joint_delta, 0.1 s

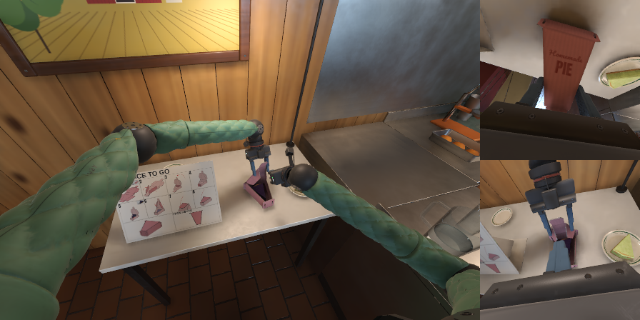R joints 14 48 -30 131 20 -67 39, 683 -238 244, 75 19 -63, 24 -97 0, 0. L joints 80 1 -104 62 115 -80 70, 776 -215 162, -44 -11 -89, 25 -97 0, 60. Torso joints 905. Base. Camera 148 -19 821, 74 -11 -67, -15 -99 0

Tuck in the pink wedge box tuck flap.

R458506510507457544512500 L508505468558466558548498
